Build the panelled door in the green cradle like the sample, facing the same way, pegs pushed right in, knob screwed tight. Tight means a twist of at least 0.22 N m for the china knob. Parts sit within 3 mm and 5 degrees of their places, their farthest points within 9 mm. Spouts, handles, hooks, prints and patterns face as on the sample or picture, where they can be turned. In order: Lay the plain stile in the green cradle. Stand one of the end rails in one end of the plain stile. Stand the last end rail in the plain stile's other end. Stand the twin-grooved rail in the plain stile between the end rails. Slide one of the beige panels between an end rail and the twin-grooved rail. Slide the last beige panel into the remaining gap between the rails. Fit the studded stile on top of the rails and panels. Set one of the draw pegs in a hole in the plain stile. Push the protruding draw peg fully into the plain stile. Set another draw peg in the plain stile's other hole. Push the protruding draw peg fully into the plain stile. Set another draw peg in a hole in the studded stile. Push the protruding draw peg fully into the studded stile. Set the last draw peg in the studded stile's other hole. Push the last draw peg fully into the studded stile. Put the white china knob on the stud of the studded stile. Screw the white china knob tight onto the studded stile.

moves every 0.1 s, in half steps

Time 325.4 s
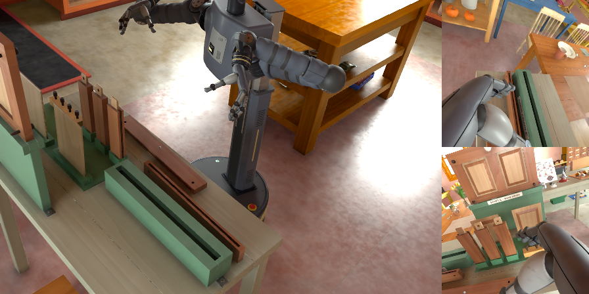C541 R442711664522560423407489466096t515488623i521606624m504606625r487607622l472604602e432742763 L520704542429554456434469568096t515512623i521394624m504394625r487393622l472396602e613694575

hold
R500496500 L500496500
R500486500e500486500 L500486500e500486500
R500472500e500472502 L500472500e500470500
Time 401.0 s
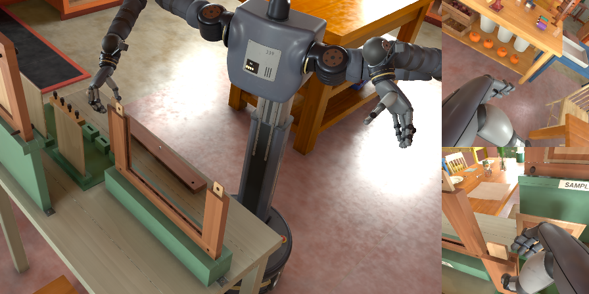C541 R430738570542579456428499430041t515519624i521575625m504574626r488575622l472578609e448674681 L623669475461554426408469525096t515512623i521394624m504394625r487393622l472396602e686660549

R504566498500502498500t499500500i500499500m500499500r500497500l500496500
R504564498t500508498i500496499m500497499
R504562498t500501500i500499500m500499500
R502556500t500506499i500497499m500498499
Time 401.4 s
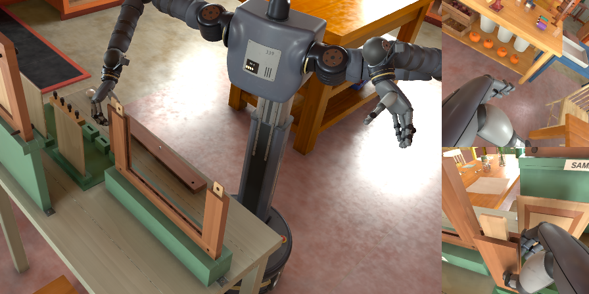C541 R431750569543579455428500431032t515524623i521571625m504571625r488572622l472574609e444677676 L623669475461554426408469525096t515512623i521394624m504394625r487393622l472396602e686660549

R502548500t500498501i500501501m500501500
R500534500
R500522500
hold
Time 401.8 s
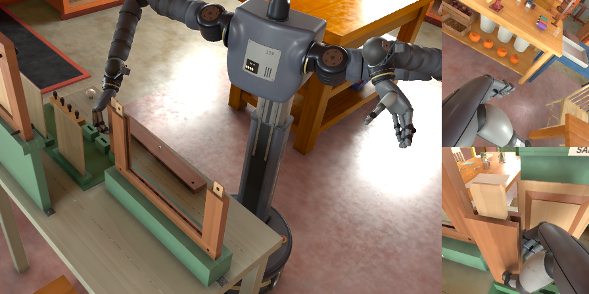C541 R431759569543579455428500431034t515523624i521571626m504572625r488572622l472574609e442679673 L623669475461554426408469525096t515512623i521394624m504394625r487393622l472396602e686660549

R500502500
hold
hold
Rt500504500i500494500m500496500r500495500l500496500
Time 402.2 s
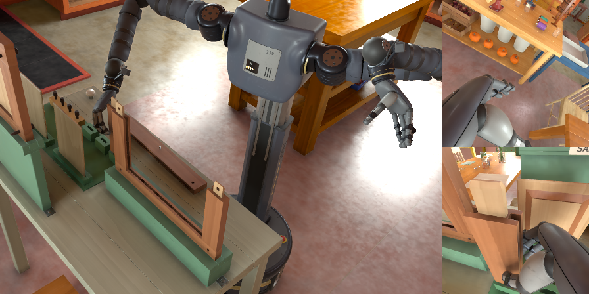C541 R431760569543579455428500431034t515523624i521571626m504572625r488572622l472574609e442679673 L623669475461554426408469525096t515512623i521394624m504394625r487393622l472396602e686660549

Rt500505500r500494500l500495500
Rt500505500i500493500m500495500r500494500l500495500
Rt500504500i500493499m500495500r500494500l500495500
Rt500504500i500493499m500496500r500494500l500494500
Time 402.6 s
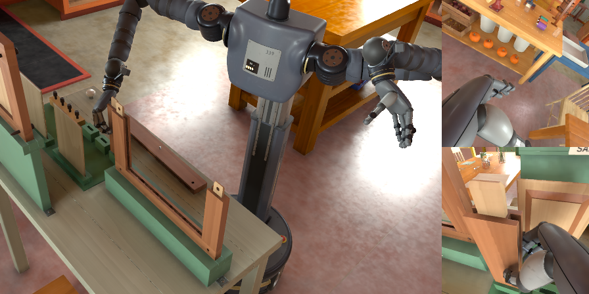C541 R431760569543579455428500431023t515527625i521564626m504565625r488564622l472567609e442679673 L623669475461554426408469525096t515512623i521394624m504394625r487393622l472396602e686660549

Rt500499500i500499500m500495500r500494500l500494500
Rm500495500r500494500l501494500
Rt500506499i500497499m500500499
Rt501516496i500492498m500499499
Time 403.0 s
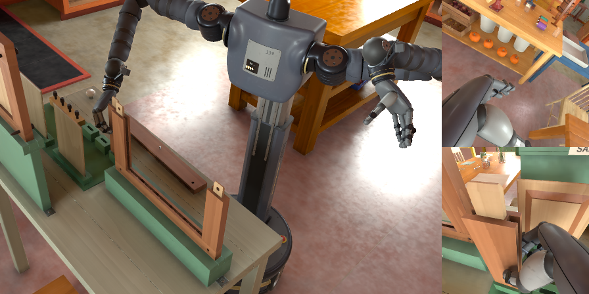C541 R431760569543579455428500431022t515525625i521563626m504563625r488558622l473560609e442679673 L623669475461554426408469525096t515512623i521394624m504394625r487393622l472396602e686660549

Rt501523493i499489496m500497498r500498499
Rt502523492i499487496m500495498
Rm500494498r501495498l500499500
Rt502521493
Rr501494498
Rt501521493
R502498500
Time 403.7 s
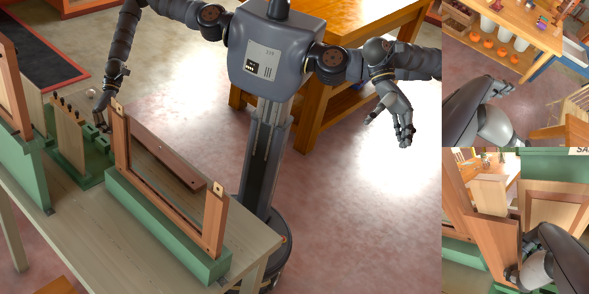C541 R431760569543579455428500431019t516529624i521563626m503563625r488559622l473559609e442679673 L623669475461554426408469525096t515512623i521394624m504394625r487393622l472396602e686660549

R500492500
R500484500
R500472500
R502466500
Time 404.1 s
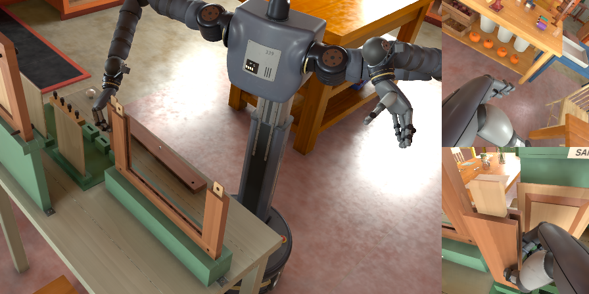C541 R431758569543579455428500431019t515528624i521563626m503563625r487558622l473559609e443678674 L623669475461555426408469525096t515512623i521394624m504394625r487393622l472396602e686660549

R504460500
R508458497
R519458492500498498500
R537460487500496496500
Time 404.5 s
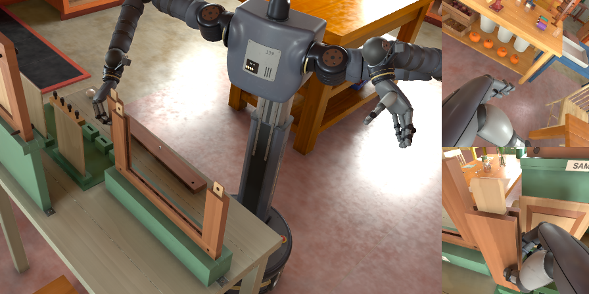C541 R433748568543579456428500430019t516529624i521563626m503563625r488558622l473559609e445676677 L623669475461554426408469525096t515512623i521394624m504394625r487393622l472396602e686660549

R556460476500496494500
R574462466499494492500
R583464458499494492500
R587464451501494492500
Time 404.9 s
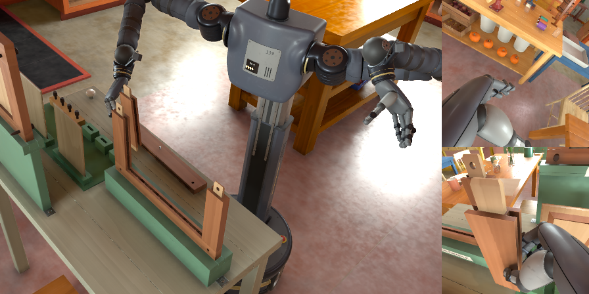C541 R447740562548576457431503428019t516529624i521563626m503563625r488558622l473559609e444676676 L623669475461554426408469525096t515512623i521394624m504394625r487393622l472396602e686660549

R586464445501494492500
R584464441499494492500
R579466438499494492500
R575464432499496492500
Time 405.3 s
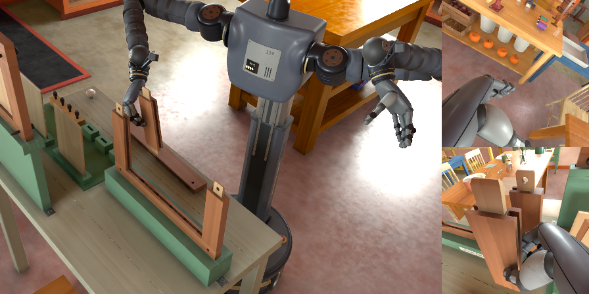C541 R465733550554574460434507425019t516529624i521563626m503563625r488558622l473559609e438682665 L623669475461554426408469525096t515512623i521394624m504394625r487393622l472396602e686660549

R571464428500496494500t499521493i500486495m501495498r500496498e465528408
R564466423
R558466417
R554468414
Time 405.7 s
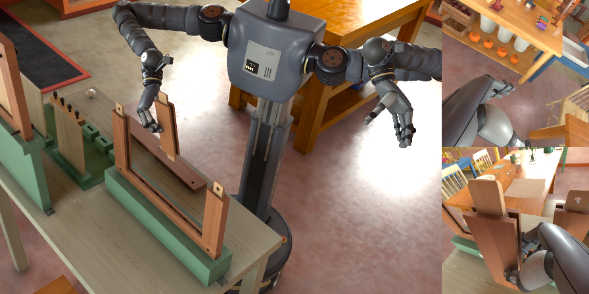C541 R479726533557573461436509424019t515528624i522562626m504563625r487558622l473559609e431688644 L623669475461554426408469525096t515512623i521394624m504394625r487393622l472396602e686660549

R543472408500502502500r501494498
R531478405500504504500
R515486403499506508500e508502389
R497494404497508510500
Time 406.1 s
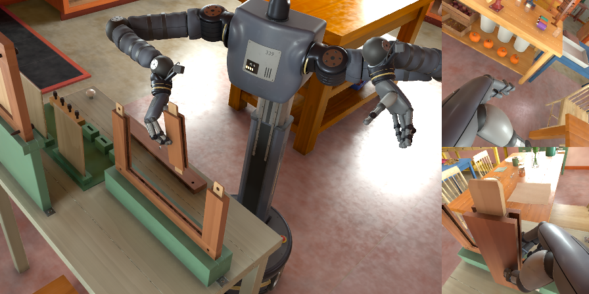C541 R486721516555574460435508425019t515528624i522562626m504563625r487558622l473559609e431691618 L623669475461555426408469525096t515512623i521394624m504394625r487393622l472396602e686660549

R484506417499510512500
R475518434499510512500
R475526456499508508500
R480528475498504506500
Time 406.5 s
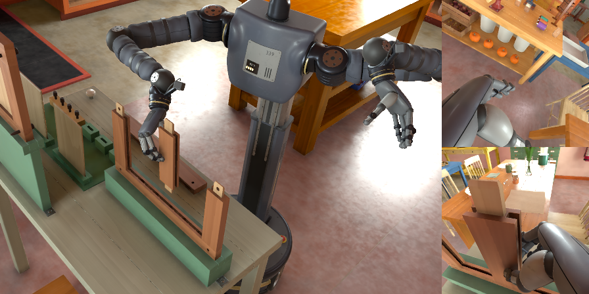C541 R482724499545578457430502429019t515528624i522562626m504563625r487558622l473559609e434693605 L623669474461555426408469525096t515512623i521394624m504394625r487393622l472396602e686660549

R489522491
R496514498
R500508500
R500502500500502500500
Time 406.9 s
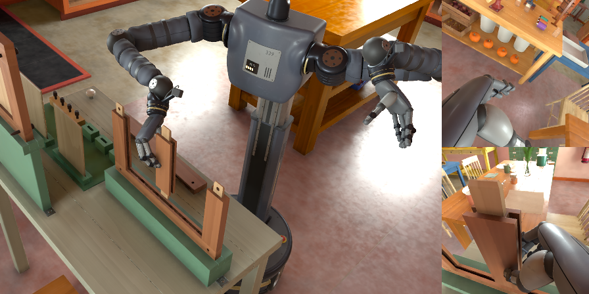C541 R480728497543579456429500430019t515528624i522562626m504563625r487558622l473559609e435695605 L623669475461554426408469525096t515512623i521394624m504394625r487393622l472396602e686660549

hold
hold
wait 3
R500498504
hold
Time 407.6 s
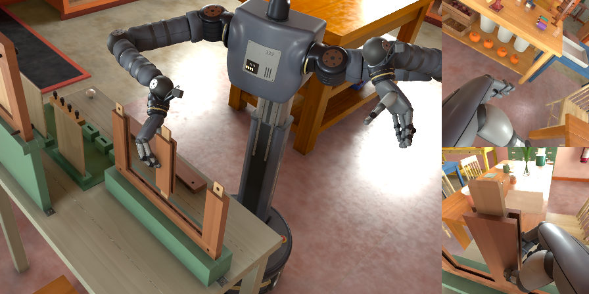C541 R480728497543579456428500430019t515528624i522562626m504563625r487558622l473559609e435695605 L623669475461554426408469525096t515512623i521394624m504394625r487393622l472396602e686660549

hold
R500500500
Rt501521494r501494497
R500502500
R498504500498500500500
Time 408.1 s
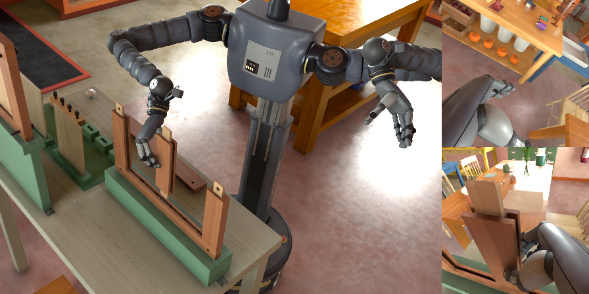C541 R480729497543579456428500430020t516528625i522562626m504563625r487558622l473559609e435695605 L623669475461555426408469525096t515512623i521394624m504394625r487393622l472396602e686660549

R498508500496500500500
R498510500496500500500
R498510500
R498506500498500500500
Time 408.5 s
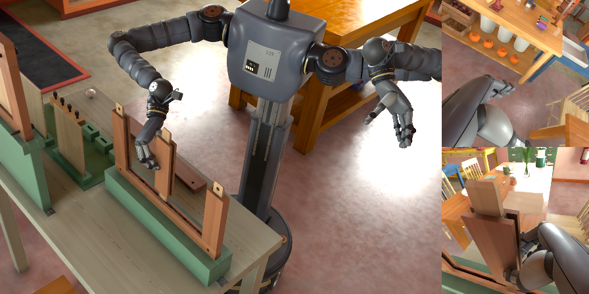C541 R480730497543578454428498430020t516528625i522562625m504562625r487558622l473559609e435696606 L623669475461554426408469525096t515512623i521394624m504394625r487393622l472396602e686660549

R500502500
hold
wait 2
R502500500
R504502500
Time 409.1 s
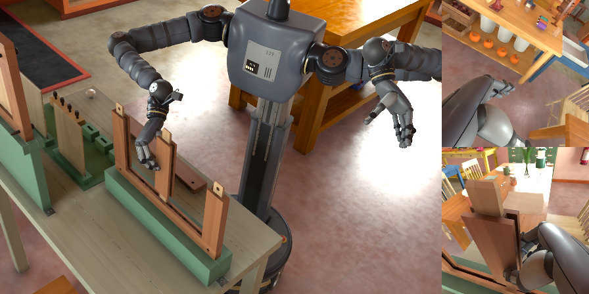C541 R480731496543577454428498430020t516528625i522562625m504562625r487558622l473559609e435697606 L623669475461554426408469525096t515512623i521394624m504394625r487393622l472396602e686660549

R504504500
R504508500
R502510500e500498498
R500510500t500522493i498487496m500497499
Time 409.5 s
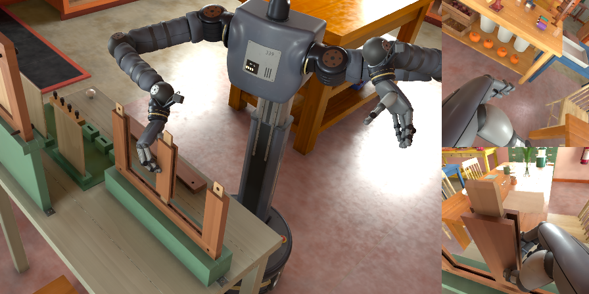C541 R480733496543577454428498430020t516528625i522562625m504562625r488558622l473559609e435698605 L623669475461554426408469525096t515512623i521394624m504394625r487393622l472396602e686660549

R498506500
R500506502
hold
hold
hold
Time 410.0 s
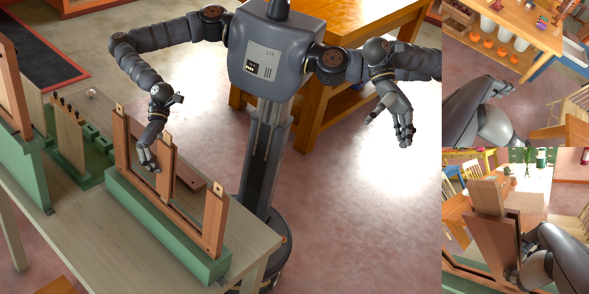C541 R480733496543577453428497430020t516528625i520562626m504563625r488558622l473559609e435697605 L623669475461554426408469525096t515512623i521394624m504394625r487393622l472396602e686660549

R498506500502498498500t501531488i500482493m500494498r501494497
R496504502500496498500t502536485i500480492m500493497r501493497
R494504502500496498500t502537484i499478491m500492497l500499500
R494506500500496498500
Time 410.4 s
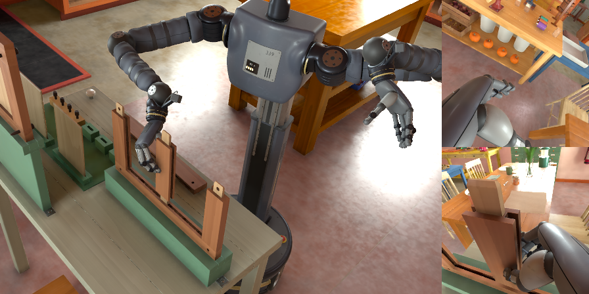C541 R480733496545577454430498428019t516529624i521562626m504562625r488558622l473558609e435697606 L623669475461554426408469525096t515512623i521394624m504394625r487393622l472396602e686660549

R496512500
R500518500
R500524500
R500526500
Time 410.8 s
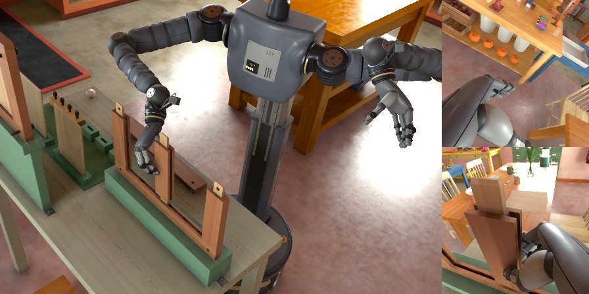C541 R479736496545576454431498428018t516529624i520562626m503562625r488558621l473558609e435698607 L623669475461554426408469525096t515512623i521394624m504394625r487393622l472396602e686660549

R500528502
R502532502
R502530498
R502530498t501536484m501492497
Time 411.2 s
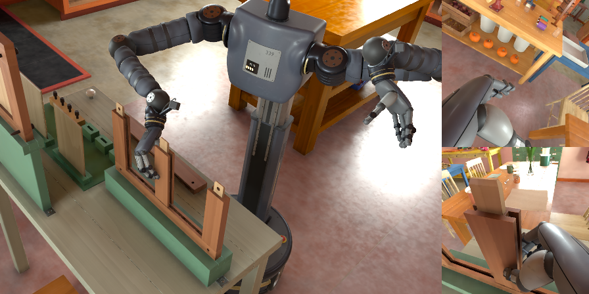C541 R479740496545576454431498428018t516529624i520562626m503562625r488558621l473558609e435701607 L623669475461554426408469525096t515512623i521394624m504394625r487393622l472396602e686660549

R502530500
R502530502
R500532500
Rt503537484i500479492m500491497r500496499
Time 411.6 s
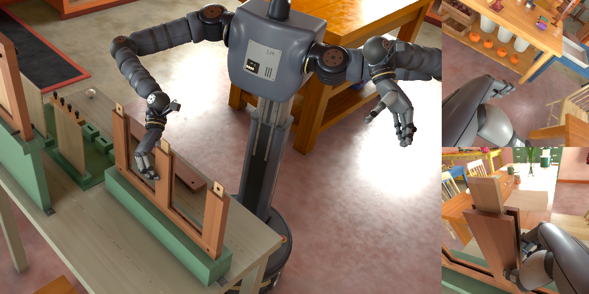C541 R480741497545576453431496428018t517529624i520562626m504562624r488558621l473558609e436702607 L624669476461554425408469525096t515512623i521394624m504394625r487393622l472396602e686660549

R500524498506500498500
R500514498
R500508498
R502504498
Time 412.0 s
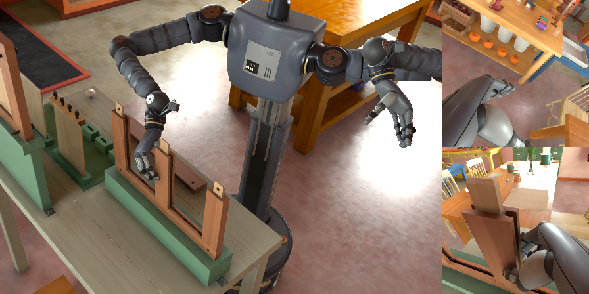C541 R479741497546576454431498428018t518529624i522562626m504562625r487558622l473558609e435702607 L623669475461554426408469525096t515512623i521394624m504394625r487393622l472396602e686660549

R502502500m501491496r501495498
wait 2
R500504498t501529489i499484494m500493497r500496498
Rt500510497i499494498m500498499r500499499
Rt500499500i500501500m500501500r500501500l500501500
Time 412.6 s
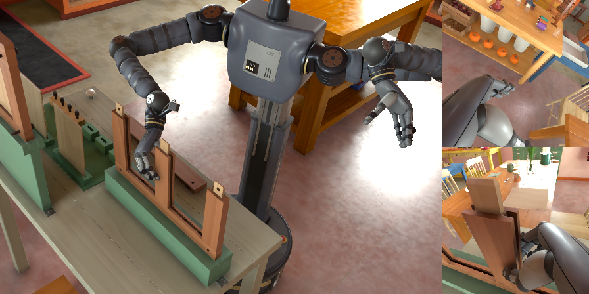C541 R479741496546576454431499428019t517529624i522563626m504563625r487558622l473558609e435702607 L623669475461554426408469525096t515512623i521394624m504394625r487393622l472396602e686660549

Rt500498500i500502500m500502500r500502500l500503500
Rt500497500i500503500m500503500r500504500l500504500
Rt500497500i500504500m500504500r500505500l500505500
Rt499490499i500511499m500511500r500513500l500513500
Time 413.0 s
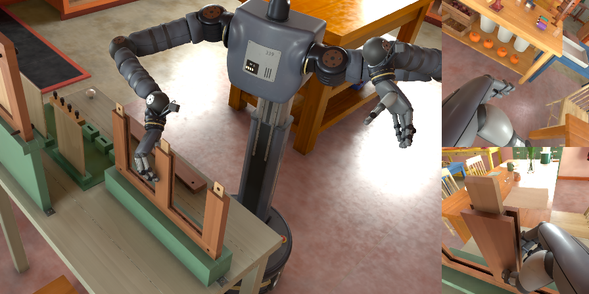C541 R479741496546576455431499428026t517525624i522566626m504566625r487562622l473562609e436702607 L623669475461555426408469525096t515512623i521394624m504394625r487393622l472396602e686660549

Rt498492499
Rt498495500r500511500l500511500
Ri499502500l500507500
hold
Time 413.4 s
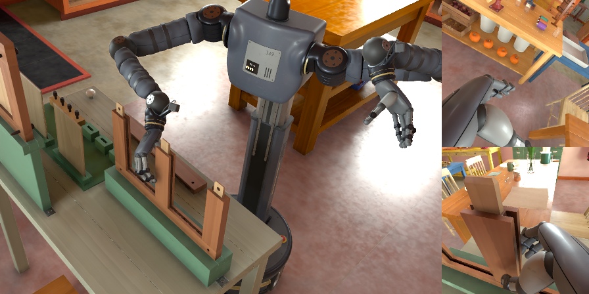C541 R479741496546576455431499428044t515517624i521576625m504575625r487575622l473576610e436702607 L623669475461554426408469525096t515512623i521394624m504394625r487393622l472396602e686660549

Rt500501500
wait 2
R500498502
R496494506e496488504
R489486511
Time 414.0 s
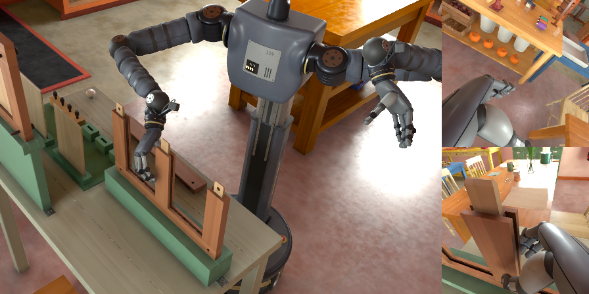C541 R479740497546576455431499428043t515518624i521576625m504576625r487576622l473578610e435701608 L623669475461555426408469525096t515512623i521394624m504394625r487393622l472396602e686660549

R481476517
R476464524
R472448522502502502500
R469436518506504504500
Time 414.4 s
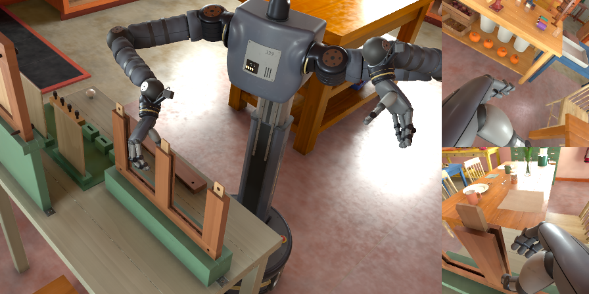C541 R474733501545577455430499428043t515518624i521576625m504576625r487576622l473578610e433696613 L623669475461554426408469525096t515512623i521394624m504394625r487393622l472396602e686660549

R469422512511508507500
R467410509513510509500e494438494
R467404509517512511500
R465404511519514511500
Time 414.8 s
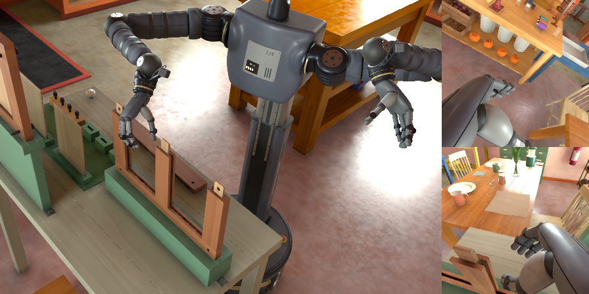C541 R466713504536584460425501434043t515518624i521576625m504576625r487576622l473578610e431684612 L623669475461554426408469525096t515512623i521394624m504394625r487393622l472396602e686660549

R465404517519514513500
R462408527521516514500
R459418539523516514500
R456432550523514514500e503448510
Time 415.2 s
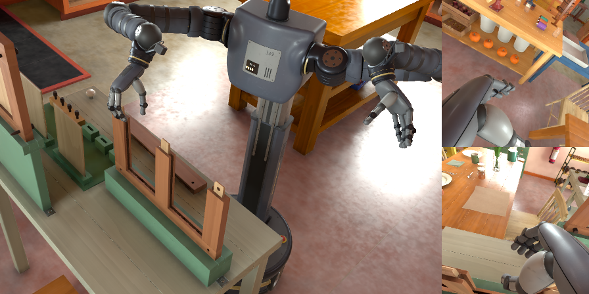C541 R458697510525592469418503443043t515518624i521576625m504576625r487576622l473578610e432673610 L623669475461554426408469525096t515512623i521394624m504394625r487393622l472396602e686660549

R451452562521512514500
R445472572519510513500
R444498577515506511500
R442516577511502509500
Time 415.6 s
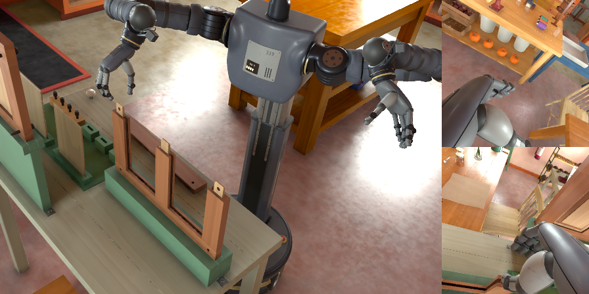C541 R446691526513597481414502449043t515518624i521576625m504576625r487576622l473578610e431668618 L623669475461554426408469525096t515512623i521394624m504394625r487393622l472396602e686660549

R441534573508498505500
R439546569504496504500
R439554563500492502500e501526596
R436558557498490500500
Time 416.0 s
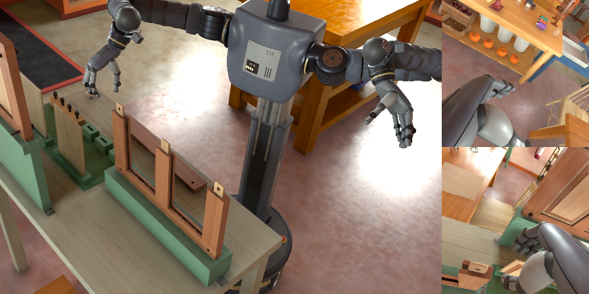C541 R433701541512598484416501446043t515518624i521576625m504576625r487576622l473578610e430673637 L623669475461555426408469525096t515512623i521394624m504394625r487393622l472396602e686660549

R434562551496490498500
R429566546494488498500
R427566540492488499500
R426566534492488499500
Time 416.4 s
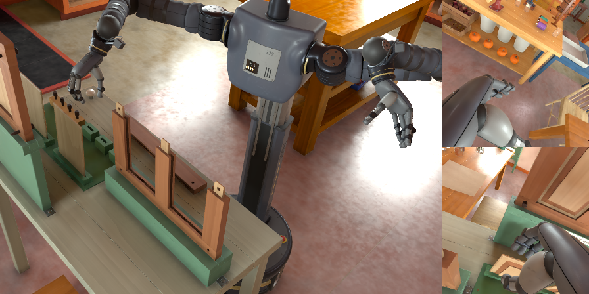C541 R418715550515597480421500439043t515518624i521576625m504576625r487576622l473578610e433679654 L623669475461554426408469525096t515512623i521394624m504394625r487393622l472396602e686660549

R424566528492488499500
R421564522492488499500
R429556517492490499500
R439548513494492500500
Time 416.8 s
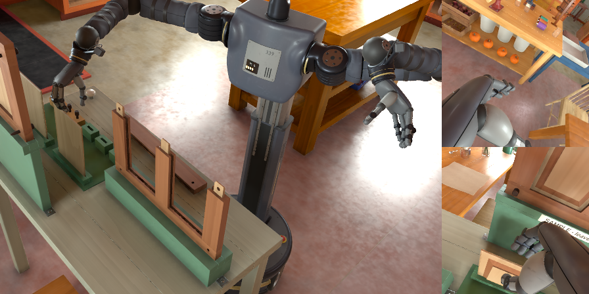C541 R402727554518595476427497432043t515518624i521576625m504576625r487576622l473578610e435681659 L623669475461554426408469525096t515512623i521394624m504394625r487393622l472396602e686660549

R455534509494494500500
R472520504496496500500
R486510503498498500500
hold
